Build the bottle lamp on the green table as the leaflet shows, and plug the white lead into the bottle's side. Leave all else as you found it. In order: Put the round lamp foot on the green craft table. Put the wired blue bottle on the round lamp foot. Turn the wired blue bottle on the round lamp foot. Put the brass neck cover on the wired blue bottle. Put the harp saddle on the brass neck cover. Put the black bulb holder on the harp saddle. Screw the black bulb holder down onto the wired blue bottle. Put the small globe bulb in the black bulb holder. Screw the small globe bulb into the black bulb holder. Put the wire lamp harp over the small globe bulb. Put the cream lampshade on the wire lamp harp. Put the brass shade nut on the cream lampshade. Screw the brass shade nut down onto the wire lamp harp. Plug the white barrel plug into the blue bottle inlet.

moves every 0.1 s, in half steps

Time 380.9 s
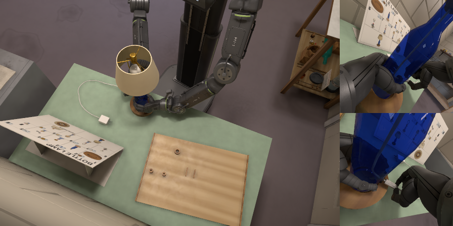C567 R461770389502600498423500437000t512531590i516546592m505538552r491536547l482535542e473712480 L471765380426519564566501575041t513489603i518435605m503435605r489431602l477425591e565702383

R514494497
R515494495
R515494493 L494498509
R517496491 L492498510
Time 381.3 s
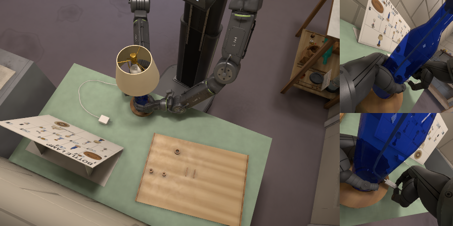C567 R462769389502600498423500437000t512531589i515546593m505538552r491536547l482535542e473712480 L472765380426519564566501575041t513489603i518435605m503435605r489431602l477425591e565702383

R516496489 Lr501508499l500502500
R516496489 L488498512
R516496489
hold
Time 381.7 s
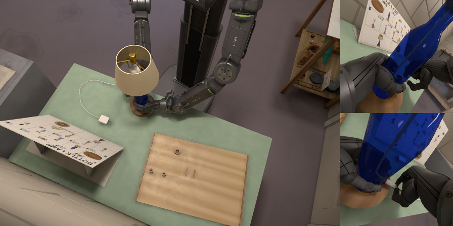C567 R463769388502600498422500437000t511531589i515546593m505538552r491536547l482535542e474712479 L471765380426520564566500575041t513489603i518435605m503435605r490431602l477426591e565702383

hold
Lt504463489i499520495m500510497r500506500l500505501
hold
hold
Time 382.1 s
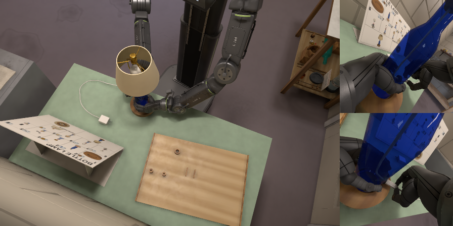C567 R463769388502600498422500437000t511531589i515547593m505538552r491536547l482535542e474712479 L471765380426520564566501575040t513488603i517436604m503435605r489431602l477427591e565702382

R506496499 L492498512
R501496504 L494498509
R496496509 L495500507
R494496511 L497500505
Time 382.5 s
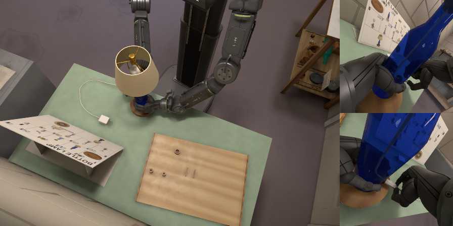C567 R463769389502600498423501437000t513532589i515546593m505538552r491536547l482535542e474712480 L471765380426519565566501575040t514488603i517436604m503435605r489431602l477427591e565702383

R494498509
R496498509 L500498502
R495498507
hold
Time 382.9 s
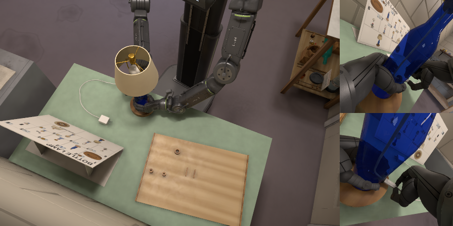C567 R462769390503600498423500436000t514531590i516545593m505538552r491536547l482535542e473712481 L471765380426519565566501575041t514489603i517436604m503435605r489431602l477427591e564702383

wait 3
R500498502
hold
Lt501463489i500520496
hold
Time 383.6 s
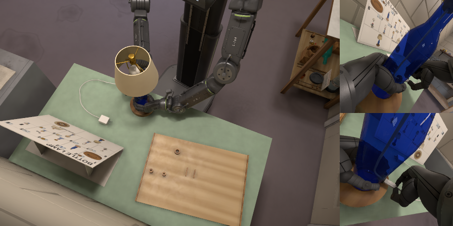C567 R462769390502600498423500436000t514531590i516545593m505538552r491536547l482535542e473712481 L471765381426519565566501575041t514489603i517436604m503435605r489431602l477427591e565702383

hold
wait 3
Lt501473495i500514498m500507499r500504499l500503501
Rt502507496i502493494m500499502r500500501l500500501 Lt500492500i500504500m500502500r500501500l500501500
Rt501496501i500505498m500499503r500499503l501498505 Lt500501500i500499500m500499500r500499500l500499500
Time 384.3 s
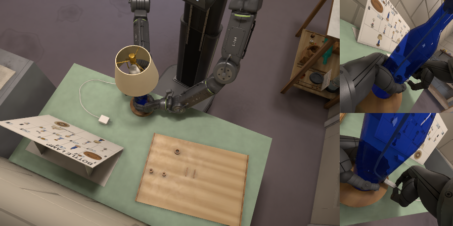C567 R462769390502600498423500436000t514531590i516546592m505538553r491536547l481535543e473712481 L471765380426519565566501575043t513490603i517435604m503434605r489431602l477427591e565702383

Rt500490502i498513499m500500507r500498508l501497505 Lt500501500i500499500r500499500l500499500
Rt500488502i498513499m500500507r500499505l501498506 Lt501500500i500499500m500498500r500498500l500498500
Ri498510500 Lt501501500i500499500m500498500r500497500
Rt500497499i499503500m500500504r500500502 Lt500504500i500494500m500494500r500494500l500497499
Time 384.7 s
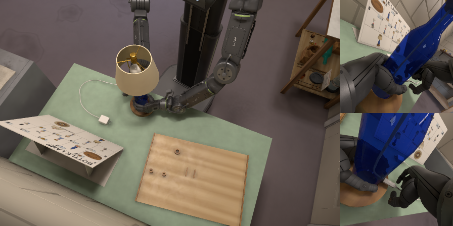C567 R462769390502600498423500436015t514520591i515559591m505537560r491535553l482532549e473712481 L471765380426519565566501575048t513493603i517432604m503432605r489428602l477424591e565702383

Lt500510501i500487501m500489500r500489500l500494498
Lt500516500i500482500m500485500r500486500l500491496
Rr500500501 L500500502t500514500i500485500m500485500r500487500l500491496
Ll500494497
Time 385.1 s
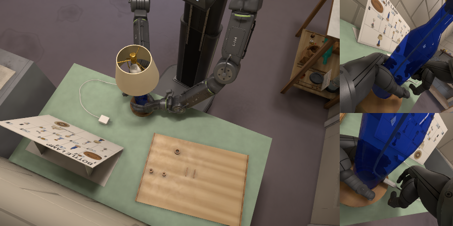C567 R462769390502600498423500436015t514520590i514559591m505537562r491534555l482532550e473712481 L471765380426519565566501575080t513508604i517414605m503417605r489413603l477416588e565702383

Lt500502500m500495500r500497499l499496498
hold
hold
R500496502
R495482507
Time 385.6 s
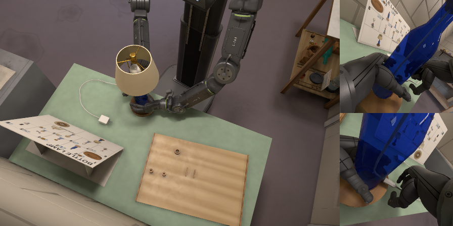C567 R462768390502600498423500436015t514520590i514559591m505537562r491534555l482533550e473712481 L471765380426519565566501575081t513510603i517412604m503412606r489411602l476413586e564702383

R485468517t499496500i499503500
R469460532t499495500i499505500
R454458547 L504498499
R440454560 L520494486
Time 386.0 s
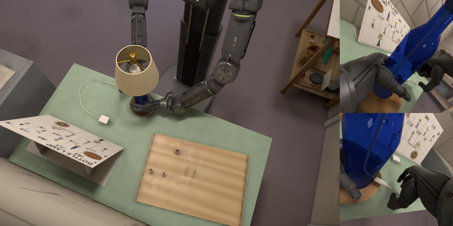C567 R458763394502600498423500436021t513516590i513563591m505537562r491534555l482533550e470711486 L471765380426519565566501575081t513510603i517412604m503412606r489410602l476413586e565702383

R431450569 L537490469
R426446574e442472574 L555486453
R428446572e440468570 L567482443
R442456559 L576472437
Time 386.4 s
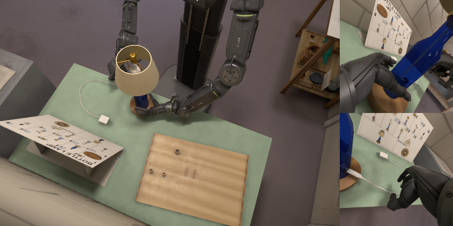C567 R446755406503600497423500436022t513515590i513564591m505537562r491534555l482533550e462707498 L479763374426520564566500575081t513510604i517412604m503412606r489410602l476413586e571700378

R457466542 L581462432
R476482527 L581452432
R490490512 L578450435
L564456448
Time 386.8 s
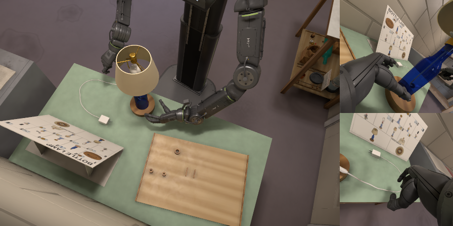C567 R440750411503600498423500436022t513515590i513564591m505537562r491534555l482533550e457704503 L492756362426520564566500575081t513510604i517412604m503412606r489410602l476413586e582693371

L546466463
L527480479
hold
hold
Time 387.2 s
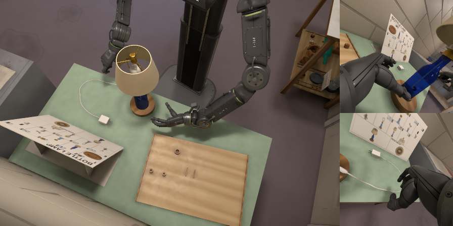C567 R440750411502600498423500436022t513515590i513564591m505537562r491534555l482533550e457704503 L498752357426519565566500575081t513510604i517412604m503412606r489410602l476413586e587690369

hold
hold
hold
hold
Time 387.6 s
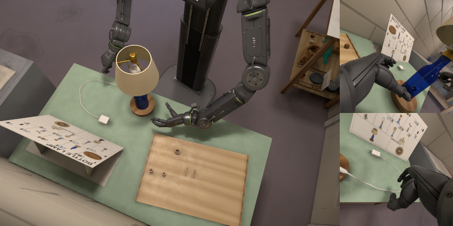C567 R440750411502600498423500436022t513515590i513564591m505537562r491534555l482533550e457704503 L498752357426519565566500575081t513510604i517412604m503412606r489410602l476413586e587690369

hold
hold
hold
hold
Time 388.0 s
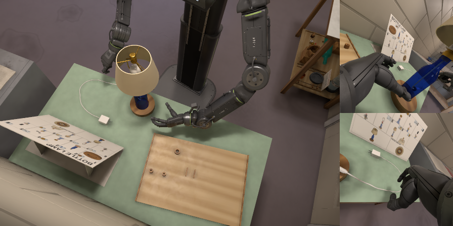C567 R440750411502600498423500436022t513515590i513564591m505537562r491534555l482533550e457704503 L498752357426519565566500575081t513510604i517412604m503412606r489410602l476413586e587690369

done
